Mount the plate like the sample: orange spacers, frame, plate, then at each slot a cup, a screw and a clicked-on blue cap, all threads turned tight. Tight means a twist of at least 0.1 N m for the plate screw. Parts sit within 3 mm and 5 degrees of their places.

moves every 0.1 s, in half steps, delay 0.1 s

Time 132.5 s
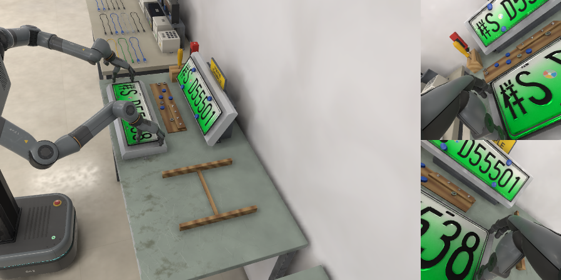C544 R457782539493600500597506522080t517498624i528596625m506595625r483595621e373741469 L408781655495600496411494455080t516502624i528405624m506405624r483405621e298728656

Ri500499500 Li500500501
R496502502
R496502502i500498500
R496502502
hold
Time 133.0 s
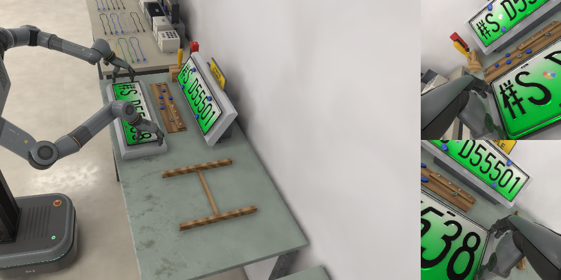C544 R456782539494600500597506522080t517498624i528596624m506595625r483595621e373742469 L408781655495600496411494455080t516502624i528405625m506405625r483405621e298728656

R498502502
R498500502
R500498500 L500498500
R502494498 L500496500i500501499
R504490498 L502492500
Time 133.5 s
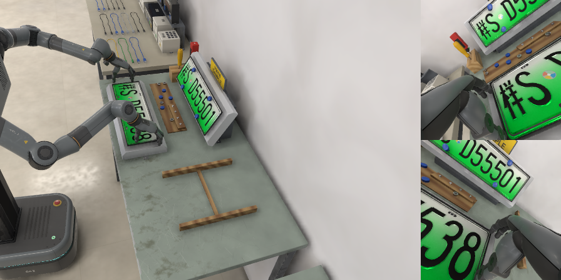C544 R455782539493600500597507522080t517498624i528595624m506595625r483595621e372742469 L408781655495600496411494455080t516502624i528405625m506405625r483405621e298728656

R502488496 L502490502
R487494481510500495500i500501500 L509494511497500490500i500499500
R474500468519500489500 L515502517493502482500
R478504473514500493500 L509502511495502486500
L502500504498500494500
